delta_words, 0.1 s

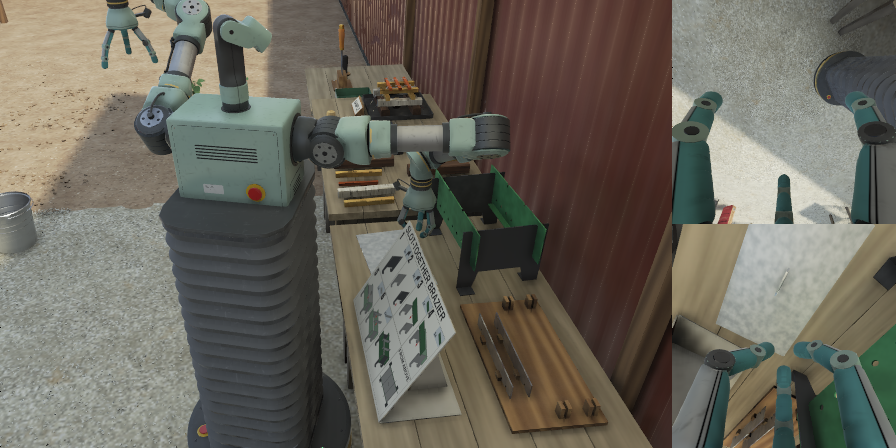R 225 941 1385, 0 100 -1, 98 0 19, 26, tips 0 -21 146, 18 11 146, -18 10 146. L -638 523 1728, 0 100 0, 98 0 -19, 142, tips 0 82 147, 71 -41 147, -71 -41 147. Base. Camera 1075, -1 55 83, 100 2 0

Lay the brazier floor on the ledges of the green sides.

R left 44 down 50 away 45 tipaway 1 open 1t500500500i499501500m500501500 L near 1 B500500500
